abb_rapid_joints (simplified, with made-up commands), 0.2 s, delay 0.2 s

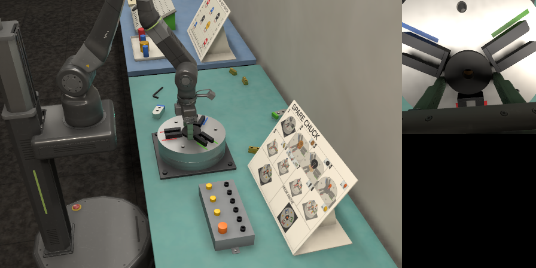R joints 13 40 105 0 35 -14, 438 -157 104, 1 0 -100, 0 -100 0, 78. Torso joints 509. Base. Camera 230 -1480 1051, 15 80 -59, 98 -19 0
MoveAbsJ [13.5,39.7,105.2,0.2,34.6,-13.9], v10, fine, tool0;
g_MoveTo 77.9;
Set_torso [508.7];
Set_base [0.0,0.0,0.0];

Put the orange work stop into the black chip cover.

MoveAbsJ [13.4,39.5,105.1,0.2,34.9,-13.8], v10, fine, tool0;
g_MoveTo 85.9;
Set_base [0.1,-0.2,0.0];
